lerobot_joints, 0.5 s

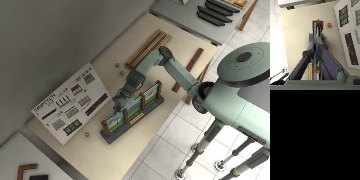R joints 16 102 -57 109 -80 86 23, 565 382 231, 13 53 -84, 97 -23 0, 3. Torso joints 608. Base. Camera 154 764 1360, 32 -42 -85, -80 -60 0
{"j1.pos": 15.6, "j2.pos": 101.7, "j3.pos": -57.3, "j4.pos": 108.8, "j5.pos": -79.8, "j6.pos": 85.7, "j7.pos": 22.5, "grip.pos": 2, "t1.pos": 607.6, "forward.pos": 0.0, "left.pos": 0.0, "turn_left.pos": 0.0}

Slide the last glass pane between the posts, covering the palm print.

{"j1.pos": 15.9, "j2.pos": 101.2, "j3.pos": -57.8, "j4.pos": 109.5, "j5.pos": -80.3, "j6.pos": 85.2, "j7.pos": 22.7, "grip.pos": 10, "t1.pos": 607.6, "forward.pos": 0.1, "left.pos": -0.2, "turn_left.pos": 0.0}
